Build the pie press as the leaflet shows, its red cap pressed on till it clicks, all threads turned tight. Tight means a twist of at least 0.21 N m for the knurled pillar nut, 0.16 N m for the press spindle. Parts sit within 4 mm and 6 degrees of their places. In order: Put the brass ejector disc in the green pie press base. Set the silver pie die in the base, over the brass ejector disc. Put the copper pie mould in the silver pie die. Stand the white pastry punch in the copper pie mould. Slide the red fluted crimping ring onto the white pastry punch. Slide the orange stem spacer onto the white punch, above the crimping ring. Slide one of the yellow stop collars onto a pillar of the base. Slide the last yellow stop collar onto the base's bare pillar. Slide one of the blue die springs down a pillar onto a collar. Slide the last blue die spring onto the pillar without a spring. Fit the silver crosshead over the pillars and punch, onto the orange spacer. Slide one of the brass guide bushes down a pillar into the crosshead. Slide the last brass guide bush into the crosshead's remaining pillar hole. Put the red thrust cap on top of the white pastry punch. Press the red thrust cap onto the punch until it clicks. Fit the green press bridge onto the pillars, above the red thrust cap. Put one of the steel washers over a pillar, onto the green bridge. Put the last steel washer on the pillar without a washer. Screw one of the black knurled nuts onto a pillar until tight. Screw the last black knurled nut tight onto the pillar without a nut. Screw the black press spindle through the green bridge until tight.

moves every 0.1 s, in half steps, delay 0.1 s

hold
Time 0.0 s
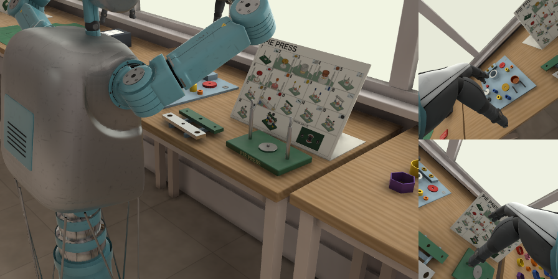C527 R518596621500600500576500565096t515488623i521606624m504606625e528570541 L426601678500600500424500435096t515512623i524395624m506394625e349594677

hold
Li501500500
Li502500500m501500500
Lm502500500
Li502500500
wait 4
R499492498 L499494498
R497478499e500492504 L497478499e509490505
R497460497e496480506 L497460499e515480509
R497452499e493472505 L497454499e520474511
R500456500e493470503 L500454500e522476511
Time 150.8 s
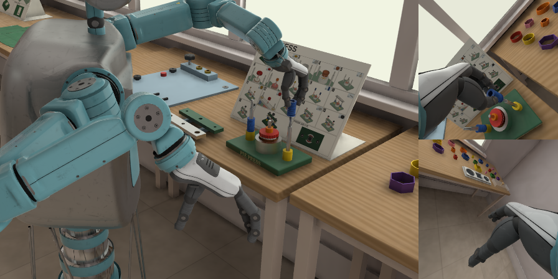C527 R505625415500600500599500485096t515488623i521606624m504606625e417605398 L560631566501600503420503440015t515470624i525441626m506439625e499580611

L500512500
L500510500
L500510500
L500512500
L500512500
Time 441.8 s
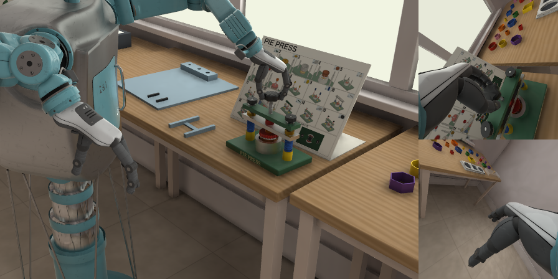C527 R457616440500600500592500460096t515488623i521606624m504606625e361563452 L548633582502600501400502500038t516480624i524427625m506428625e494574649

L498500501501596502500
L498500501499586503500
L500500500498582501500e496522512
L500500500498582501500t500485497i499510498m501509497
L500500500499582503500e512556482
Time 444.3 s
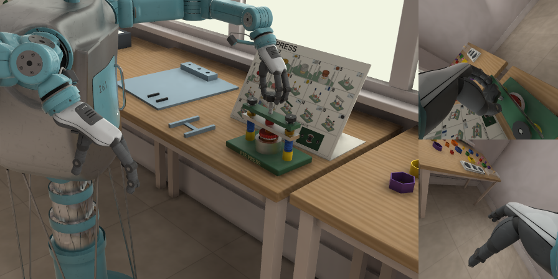C527 R456616440500600500592500461096t515488623i521606624m504606625e362562452 L548633582501600500436501577055t515488624i524418625m507418626e490583660

L501500497498410501500
L502500499500400500500
L502498499499394498500
L502498499499392498500e531490421
L502500499500392500500
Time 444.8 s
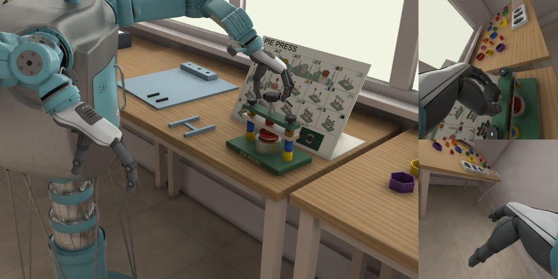C527 R456616440500600500592500460096t515488623i521606624m504606625e362562452 L548633582502600500400502500055t515488624i524419625m507418626e495581649

L502500499502392499500
L500502500501392502500e520498395
L498502501501392502500e511480394
L498500501502414499500e503476412
L499498498502456499500
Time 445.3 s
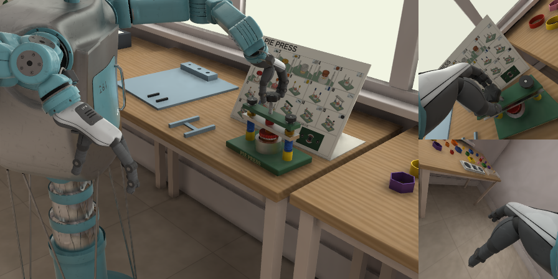C527 R457616440500600500592500460096t515488623i521606624m504606625e362562452 L548633582501600501443502418055t515488624i524419625m507418626e499579624

hold
hold
hold
hold
hold
hold
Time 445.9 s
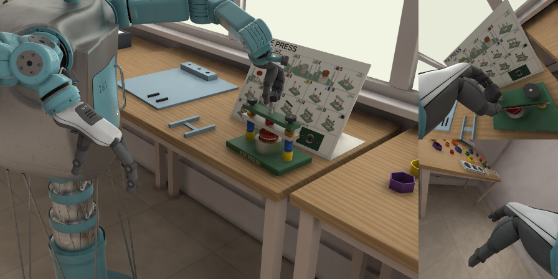C527 R456616440500600500592500460096t515488623i521606624m504606625e362562452 L548633582501600502452502412055t515488624i524419625m507418626e499578622

L499502498
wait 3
Lt500495500i500505500m500505500
hold
Lt500495500i500505500m500505500
Lt500496500i500505500m500506500
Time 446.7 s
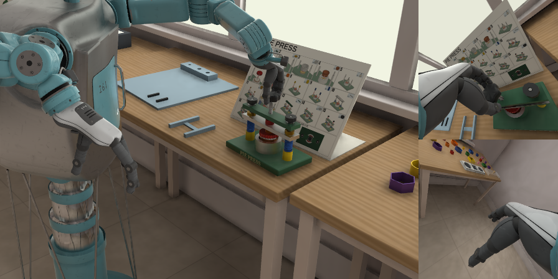C527 R457616440500600500592500460096t515488623i521606624m504606625e362562452 L548633582501600502452502412047t515484624i524423625m507423626e499578622

Lt500496500i500505500m500505500
Lt500496500i500505500m500506500
Lt500499500i499500500m500500499
Lt500495499i499503499m500503498
Lt501489498i499506499m500506498
Lt501484497i499509498m499509498
L500498500500524500500
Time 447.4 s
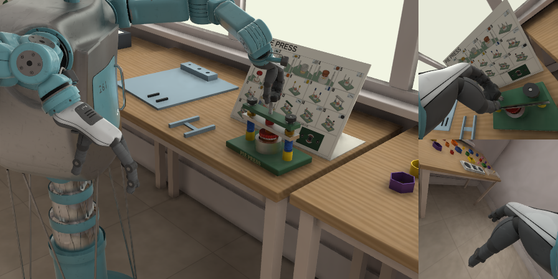C527 R457616440500600500592500460096t515488623i521606624m504606625e362562452 L548633582501600502452502412039t515480624i524426625m507426625e499579622

L500498500500564500500i499509498m500509498
L500500500500594500500e491482590
L500500500500606500500
L497500499500606500500e479488597
L497500499498606501500
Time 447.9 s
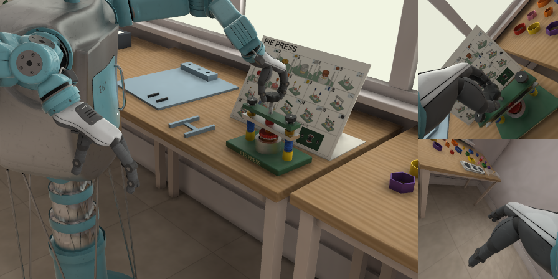C527 R456616440500600500592500461096t515488623i521606624m504606625e362562452 L548633582502600502411502454038t515480624i523427625m507427625e498576637

L497500499499606503500
L497500499499606503500
L497500499498602501500e476506553
L497498499498592501500
L497498499500584500500
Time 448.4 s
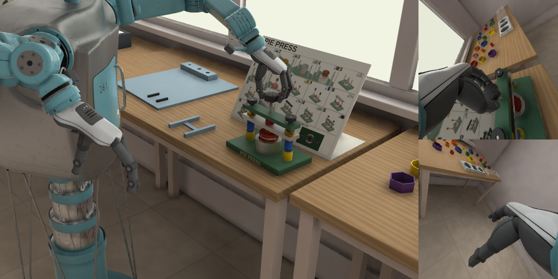C527 R457616440500600500592500460096t515488623i521606624m504606625e361562452 L548633582501600500411501546038t515480624i524427625m507427625e491577658

L497498499500582500500
L499498498498582501500
L499498498499584503500e518554469
L497498499501592502500
L497498499501598502500
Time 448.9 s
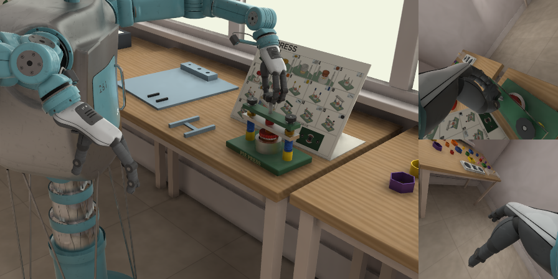C527 R457616440500600500592500460096t515488623i521606624m504606625e362562452 L548634582501600499474501597038t515480624i523427625m507427626e493588654

L497498499500598500500
L497498499500592500500
L497498499500562500500
hold
hold
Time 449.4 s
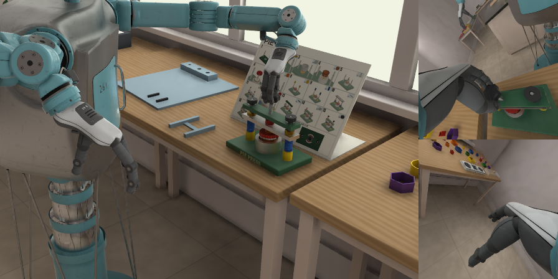C527 R457616440500600500592500460096t515488623i521606624m504606625e362562452 L548634582499600498544502590038t515481624i523428625m507428625e499589633

hold
L500500500500500500500
hold
hold
Lt501483497i500507499
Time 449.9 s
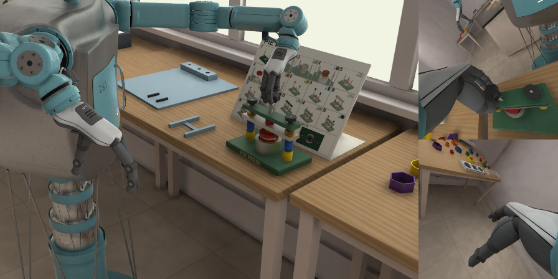C527 R457616440500600500592500460096t515488623i521606624m504606625e362562452 L548634582499600498544503590038t515481624i524428625m507428625e499589633

L500500500500500500500
hold
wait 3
L498498501502496499500t501492499i499503500m500504499
L498498501504488498500t500499500i500500501m500501500
L498498501502456499500t500501500i500499500m500499500
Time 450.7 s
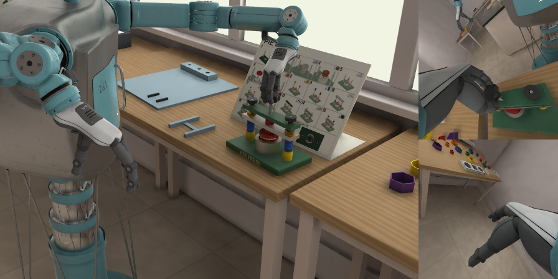C527 R457616440500600500592500460096t515488623i521606624m504606625e362562452 L548634582499600498543502590039t514482624i524428626m507428626e499589633

L498498501500422500500t501501500i500498500m500498500
L498498501498404501500t501502500i500497499m500498500e469498605
L500500500498400501500t501502500i500497500m500498500
L500500500497402499500t500506500i500493500m500492500
L500500500499408498500t500504500m500492499
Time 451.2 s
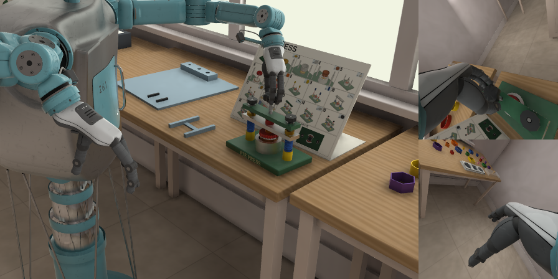C527 R457616440500600500592500460096t515488623i521606624m504606625e362562452 L548634582501600500463500593047t515485625i524423626m507423626e492588657

L497500499497412499500m500495499
L499500498498410501500
L499500498498408501500
L502498499500402500500m500501500
L502500499499394498500
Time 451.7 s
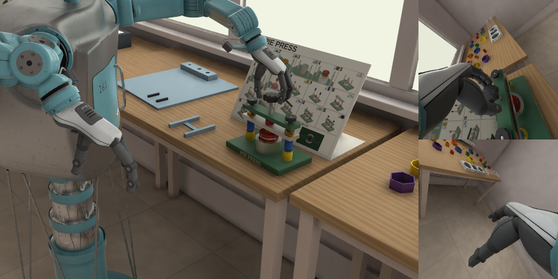C527 R457616440500600500592500460096t515488623i521606624m504606625e362562452 L547634582501600500410501545054t515488625i524419626m507418625e491583659

L504498498499392498500
L502500499499392498500e530496414
L502500499500392500500
L502500499500392500500
L500500500501392502500e515490393
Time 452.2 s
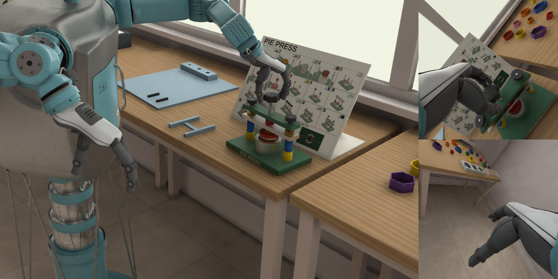C527 R457616440500600500592500460096t515488623i521606624m504606625e362562452 L548633582502600500418502443054t515488625i524419626m507419625e499582635

L498502501501396502500e506466392
L497498499502430499500
L499498498
hold
L501500502500500500500
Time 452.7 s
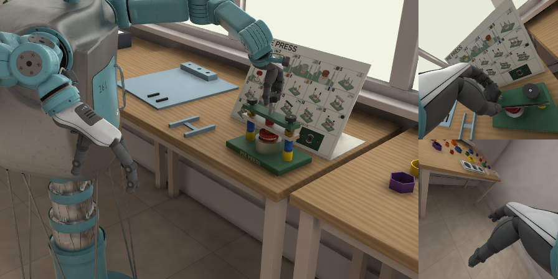C527 R456616440500600500592500460096t515488623i521606624m504606625e362562452 L548633582501600502456502410054t515488625i524419626m507419625e499578621

hold
Lt500498500i500502500m500502500
Lt500495500i500505500m500505500
hold
Lt500495500i500505500m500505500
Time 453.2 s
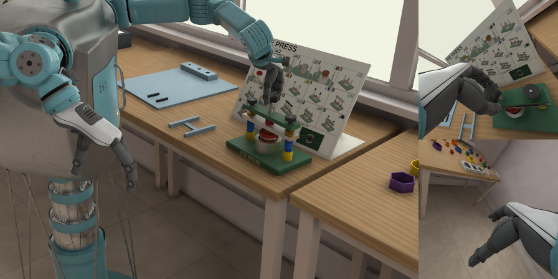C527 R457616440500600500592500460096t515488623i521606624m504606625e362562452 L548633582501600502456502410049t515486625i524422626m507422625e499579621

Lt500496500i500506500m500505500
Lt500496500i500506500m500505500
Lt500496500i500501500m499500500
Lt500497500i499502500m500501500
Lt501491498i499505499m500503499
Lt501486497i499509498m500507498
L500500500500504500500t501485497i499510498m500508498
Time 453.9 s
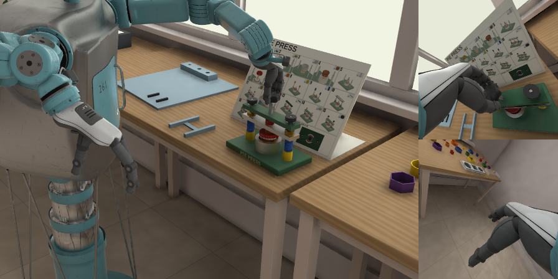C527 R457616440500600500592500460096t515488623i521606624m504606625e362562452 L548633582501600502456502410040t515481625i524426626m507425625e499579621

L500500500500538500500t501485497i499511498m500509498e499486535
L500500500500580500500
L500500500498602501500e491480594
L499500498499606503500t502484497i499510498
L499500498501606502500e478492595
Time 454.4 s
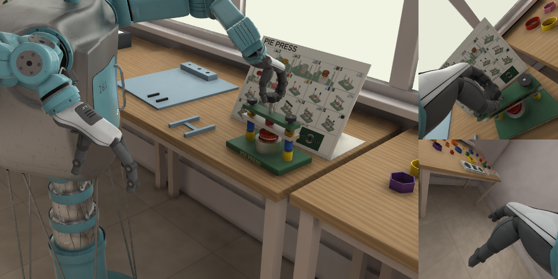C527 R456616440500600500592500460096t515488623i521606624m504606625e362562452 L548634582502600501420502440038t515480624i524427626m507427625e498575633

L497500497500606500500
L497500497498606501500
L497500497498606501500e472508570
L497500497498598501500
L497500497500588500500e486506529
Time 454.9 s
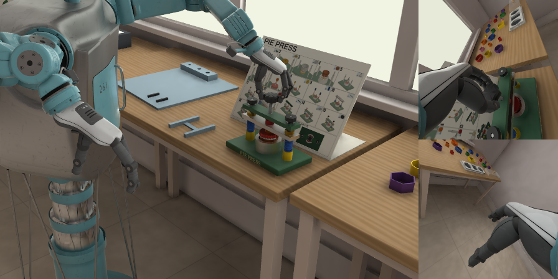C527 R457616440500600500592500460096t515488623i521606624m504606625e362562452 L548634582502600500405502532038t514480624i524427626m507427625e492576656

L497500497501584502500
L497500499499582503500
L498500496499580503500
L497500497501584502500e518558469
L497500499501594502500
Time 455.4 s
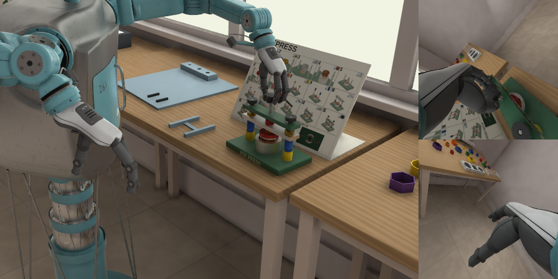C527 R457616440500600500592500460096t515488623i521606624m504606625e361562452 L548634582502600499460501592038t514480624i524427625m507427625e492585657

L497500499499600503500
L497500499501600502500
L497500499500584500500
L497498499500546500500
L497498499501516502500
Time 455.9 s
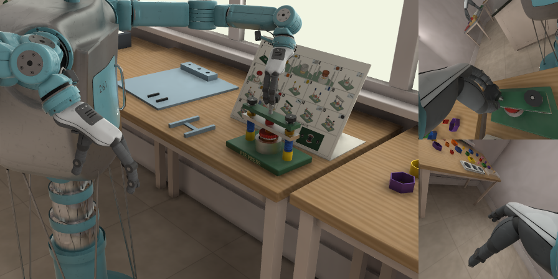C527 R457616440500600500592500460096t515488623i521606624m504606625e362562452 L548634582500600498538502592038t515481624i524428625m507427625e499589636

hold
hold
hold
L496498500502496499500t502490498i499505499m500504499
L497498499502486499500t500498500i500501500m500501500
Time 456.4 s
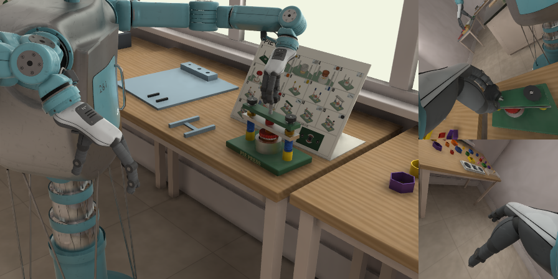C527 R457616440500600500592500460096t515488623i521606624m504606625e362562452 L548634582499600498541502591038t514481624i524428625m507428625e499589634

L497500499500452500500t500501500i500499500m500499500e487498568
L498500501500418500500t501501500i500498500m500498500
L496500502500402500500t501501500i500497500m500497500
L498500501500400500500t501502500i500497500m500497500
L500500500497406499500t500506500i500493500m500493500
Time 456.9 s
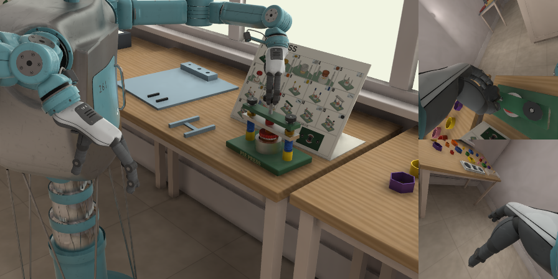C527 R456616440500600500592500460096t515488623i521606624m504606625e362562452 L547634582501600500484500599043t514483624i524425625m507425625e493587655

L499498498497412499500t501505500e479462539
L497500499498416501500t501503500m500496500
L499500498498414501500
L500500500498412501500i499499500
L502498499499406498500
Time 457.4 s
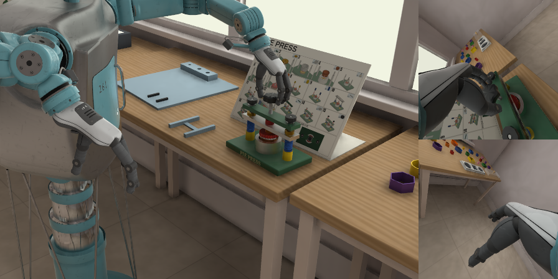C527 R456616440500600500592500460096t515488623i521606624m504606625e362562452 L547634582501600500423501564054t515488625i524419625m507418626e491580660

L502500499499398498500
L501500497499392498500
L502500499500392500500
L502500499500392500500e527500403
L500500500500392500500
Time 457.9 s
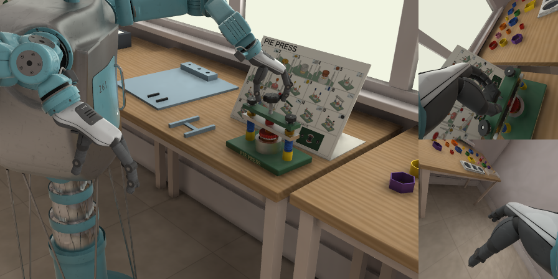C527 R457616440500600500592500460096t515488623i521606624m504606625e362562452 L548634582502600500405502469055t515488625i523419625m507418626e498579640

L500500500501392502500e514500395
L497502499501394502500e507496394
L497500499502422499500e500490420
hold
L500498500500492500500
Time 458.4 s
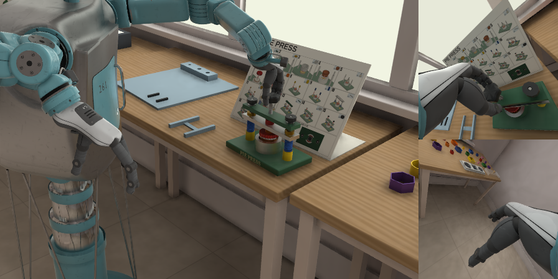C527 R457616440500600500592500460096t515488623i521606624m504606625e362562452 L547634582501600502456502410055t515488625i523419625m507418626e499578620

hold
hold
Lt500499500i500501500m500501500
Lt500495500i500505500m500505500
hold
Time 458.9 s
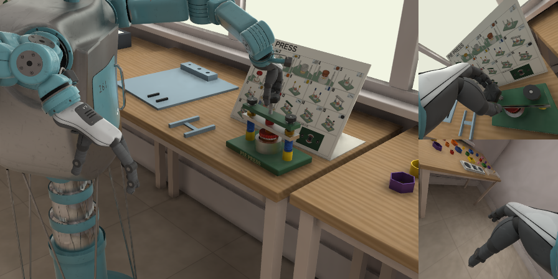C527 R457616440500600500592500460096t515488623i521606624m504606625e362562452 L547634582501600502460502409054t515488625i523419625m507419626e499578619

Lt500495500i500505500m500505500
Lt500496500i500505500m500505500
Lt500496500i500505500m500505500
Lt500496500i501500500m500501500
Lt500499500i500499500
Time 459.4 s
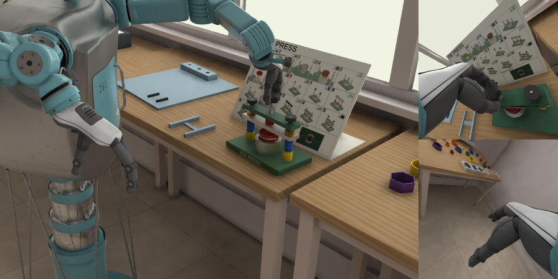C527 R457616440500600500592500460096t515488623i521606624m504606625e362562452 L547634582501600502460502409042t515481625i524424626m507425626e499578619

Lt500495499i500504499m500503499
Lt500490498i499508499m499507498
L500500500500502500500t501485497i499511498m499510497
L502500499500532500500
L502500499500574500500t501485497i499510498m500509498
L500500500500602500500e493478594
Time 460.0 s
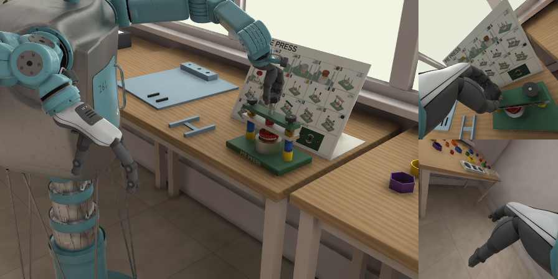C527 R456616440500600500592500460096t515488623i521606624m504606625e362562452 L548634582501600502438502421038t515480624i524426625m506427625e499577626

L499500498500610500500
L499500498500610500500t502485497
L498502496499610503500e474500597
L497502497499610503500
L497502497498610501500
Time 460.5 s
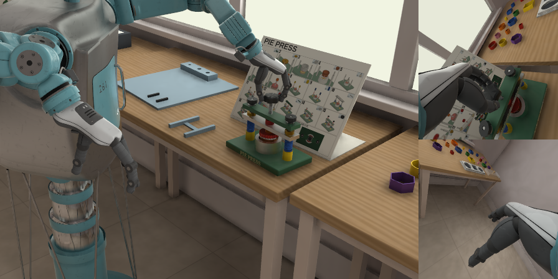C527 R457616440500600500592500460096t515488623i521606624m504606625e362562452 L548634582502600501400501509038t514479624i524426625m506427625e494575651

L497502497498604501500e478506552
L497500497500592500500
L497500497500584500500
L497500497499580503500
L496500495499578503500
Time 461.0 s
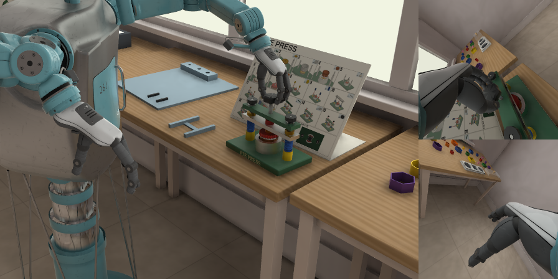C527 R457616440500600500592500460096t515488623i521606624m504606625e362562452 L548634582502600500440502580038t514480624i524426625m506427626e490579660

L496500495501582502500e517562472
L497500497501592502500e525568449
L495502498499600503500
L495502498500598504500
L497500497502592504500
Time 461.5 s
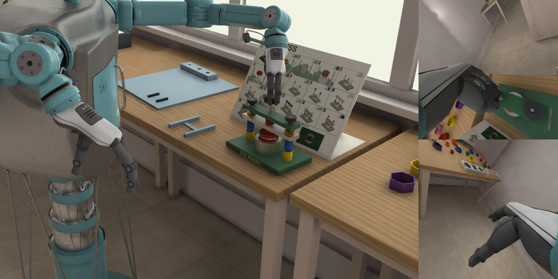C527 R457616440500600500592500460096t515488623i521606624m504606625e362562452 L548634582501600498509501600038t515480624i524427625m506427625e495590650

L495500498501568502500
L493500499501534502500
hold
hold
L498500501500500500500
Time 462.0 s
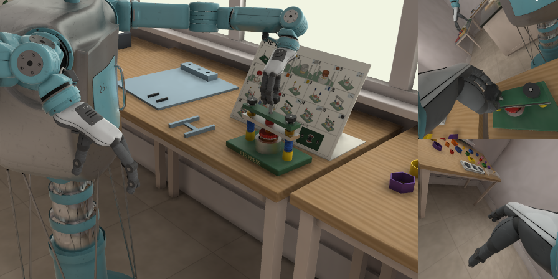C527 R457616440500600500592500460096t515488623i521606624m504606625e362562452 L548634582500600498546501589038t514481624i524427625m506428625e499590633

Lt503484497i499508499m500507498
hold
hold
hold
L500500500500500500500
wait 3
L496500500501496502500t502489498i499506499m500505498
